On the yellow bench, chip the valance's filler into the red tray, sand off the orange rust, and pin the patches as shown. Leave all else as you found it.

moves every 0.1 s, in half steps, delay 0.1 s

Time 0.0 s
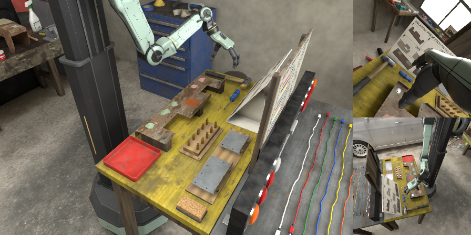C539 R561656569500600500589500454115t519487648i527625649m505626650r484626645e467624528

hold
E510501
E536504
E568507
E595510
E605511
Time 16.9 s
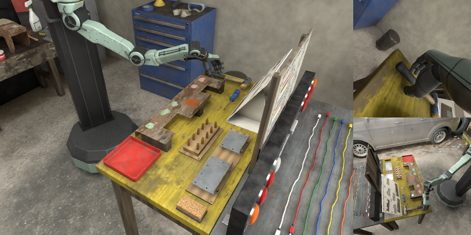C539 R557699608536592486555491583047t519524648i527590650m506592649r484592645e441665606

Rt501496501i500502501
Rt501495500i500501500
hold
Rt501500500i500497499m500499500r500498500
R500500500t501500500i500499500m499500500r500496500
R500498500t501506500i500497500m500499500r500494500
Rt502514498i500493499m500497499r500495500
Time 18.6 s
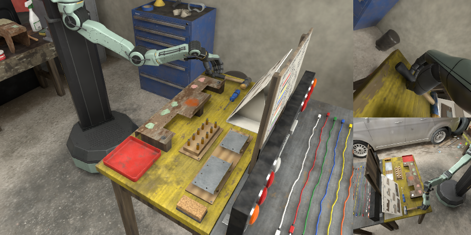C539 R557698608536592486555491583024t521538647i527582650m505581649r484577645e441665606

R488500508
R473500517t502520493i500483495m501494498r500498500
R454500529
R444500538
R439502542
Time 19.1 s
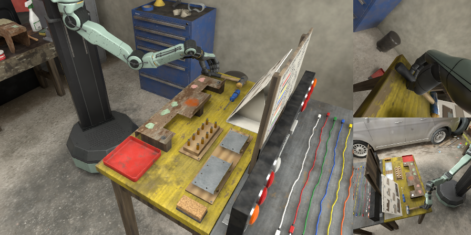C539 R549698613537592486555491583024t520538647i527581650m505580649r484575645e437672608

R434502542
R434500542
R435500544
R435500544
R435500544
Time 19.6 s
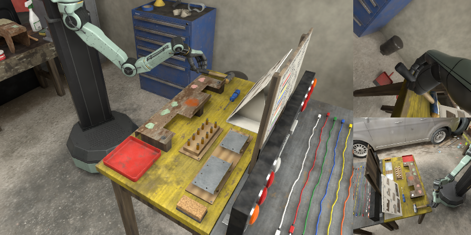C539 R532698625537592486555490583024t520538647i528581650m506580649r484575645e424688614

R440500540
R447500536
R458500527
R473500517t502515496i499488497m500495499
R487500509t501505499i500496499m500498500
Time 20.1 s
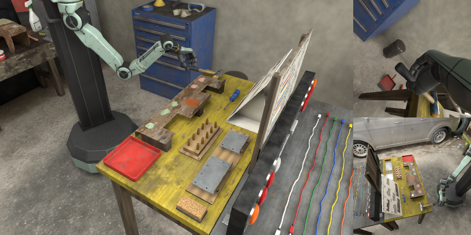C539 R517698634537592486555490583024t520538647i528581650m506580649r484575645e414697619

Rt500499500i500501500m500501500
Rr500501500
Ri500501500m500501500r500502500
Rt500500499i500501500m500501500
R500500500t500494500i500504500m500504500r500507500
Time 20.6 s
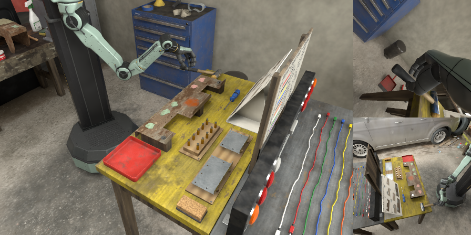C539 R516698635537592486555491583026t520536648i527582650m506581650r484576645e413697620

Rt500489501i500507500m500508500r500511500
Rt500487501i500508500m500509500r500511500
Ri500505500r500509500
Rm500502500
Rr500503500
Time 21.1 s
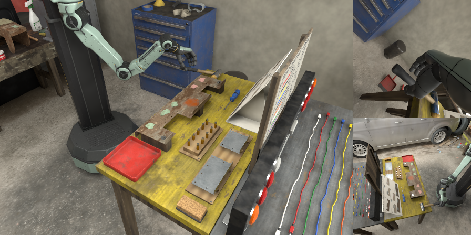C539 R516698635536592486555491583049t520523648i528591650m505591650r484590645e413697620

R500496500
R500482500
R500466500
R497456499504498500500
R495454496512496497500
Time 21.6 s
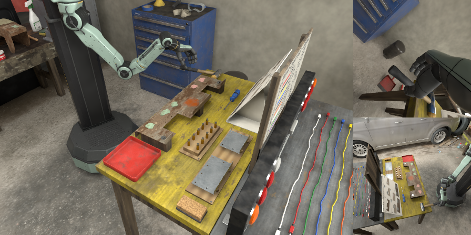C539 R516693635537592487555490583050t520522648i528591650m505591650r484591645e415696620

R496470493520494494500
R495490492528492492500
R495498492531490490500
R494500490533490488500
R494502490532490491500
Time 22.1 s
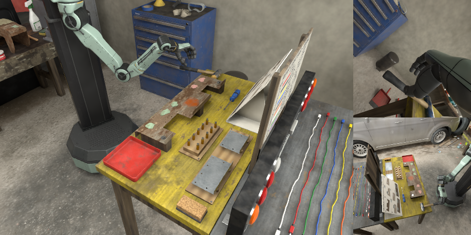C539 R515687634544589511547467582050t520522648i528591650m505591650r484591645e413697614

R494502490532490491500
R494502490533492488500
R494506490531492490500
R495504492531490490500
R495506492531490490500
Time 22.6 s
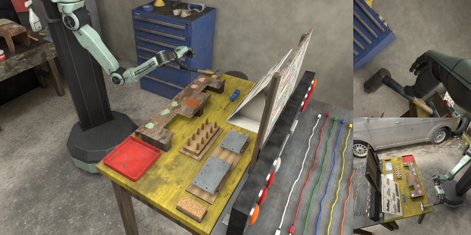C539 R513687633550576541535439571050t520522648i528591650m505591650r484591645e406701608

R495506492532490491500
R494504494532490491500
R494506494531492490500
R496506493531492490500
R496506493530492491500
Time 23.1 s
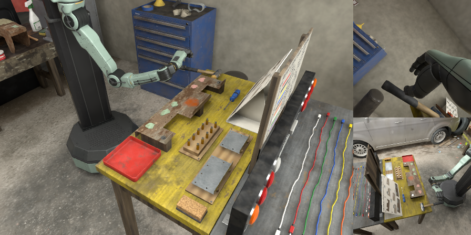C539 R512688632552554566522417551050t520522648i528591650m505591650r484591645e402702606

R497506495525492491500
R498504497518494495500
R498502497512498497500
R499500498
hold
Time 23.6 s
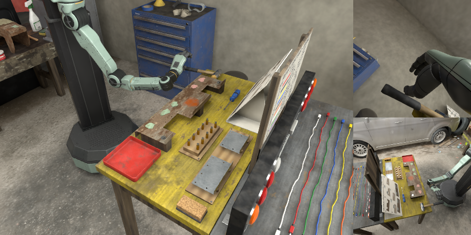C539 R511688631551538577515408535050t520522648i528591650m505591650r484591645e402702605

hold
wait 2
Rt518509501i500513500m500506502r500501500
Rt548530493i502537495m499525504r499514501
Rt561556474i505566478m500557497r497541498
Rt544573454i506559472m500572481r495563485
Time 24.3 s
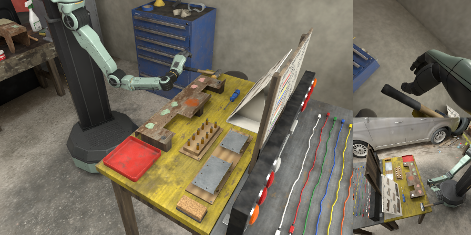C539 R511688632551538577515408536053t541531649i528606650m505600652r484595646e402702605

Rt503575446i504534479m501557476r495563472
Rt485549464i502513488
Rt482525480i501509491m500514487r499511491
Rt492507495i500497501m500503497r500498502
Rt501499501i498469514m500480511r501488509
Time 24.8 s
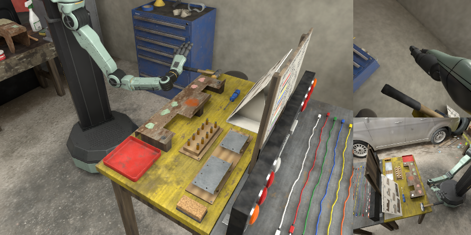C539 R511688632551538577515408535030t572622589i534667621m506677629r478670621e402702605

Rt506494506i497442513m501448516r503461515
Rt507492506i497444502m501436506r504440507
Rt506493505i498463492m500450493r503444495
Rt505496501m500474491r501469491
Rt503498501i500494496m500490495
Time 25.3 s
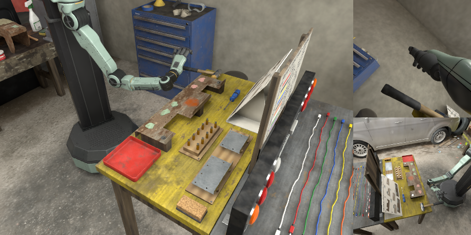C539 R511688632551538577515408536000t577617594i530603629m506612638r482607633e402702605

Rt501499501r500496498
R501502502
R506516510500498500500
R512530519
R517540527
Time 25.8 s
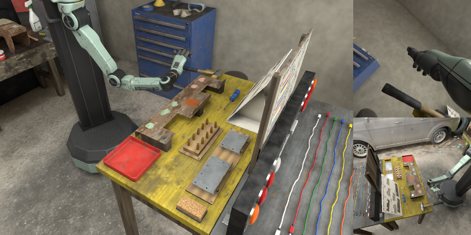C539 R512689632550538578514408536000t579614596i530597625m506602633r482595627e403702605

R520548532
R521550529
R519550526498500501500
R517550523
R514548517
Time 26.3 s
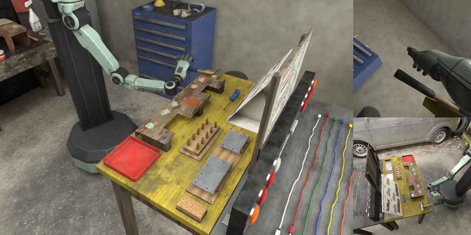C539 R517702640550538578514408536000t579614596i530597625m506602633r482595627e407700607

R509546511
R506544506
R506536501
R503528498
R502518499
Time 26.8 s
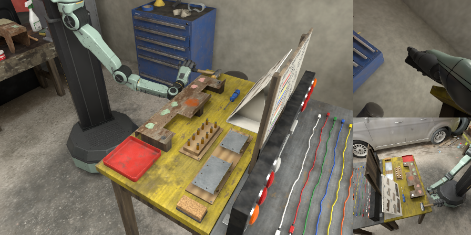C539 R520714643550538578514408536000t579615595i530597625m506602633r482595627e412697608

R500508500
Ri500499500
Rm500493497r501493497
Rm500482491r501483491
Rm500483491r501484491
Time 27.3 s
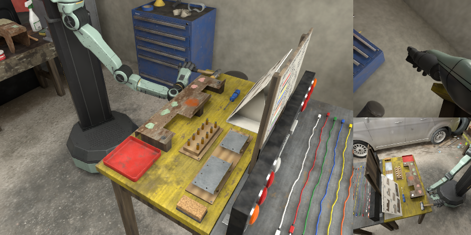C539 R520717643550539578515408536000t579615595i530598626m506598631r483591625e413696607

Rm500484489r501490493
Rm500487488r500504503
Rm500488487
Ri500493495m500498498r500497498
Ri500492495m500498498r500496497
